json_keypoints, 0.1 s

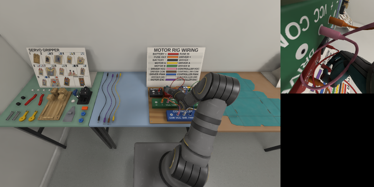R 561 -57 73, 83 -29 -47, 37 93 9, 0, tips 15 29 89, 16 47 92, 5 38 53. Base. Head 0 52. Camera 15 158 702, 62 0 -79, 0 -100 0
{"arm": {"points": [461.2, -22.2, 129.9, 557.6, -66.1, 72.6, 565.0, -47.4, 74.3], "thumb": [15.5, 29.4, 89.4], "index": [15.5, 46.7, 91.8], "middle": [5.4, 37.5, 52.9]}, "base": [0.0, 0.0, 0.000], "head": [-0.001, 0.907]}

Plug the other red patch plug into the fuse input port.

{"arm": {"points": [458.2, -19.2, 125.3, 554.6, -63.0, 67.9, 561.9, -44.5, 69.7], "thumb": [18.1, 46.8, 79.6], "index": [19.6, 30.0, 79.4], "middle": [5.4, 37.6, 52.8]}, "base": [0.0, -0.1, 0.000]}
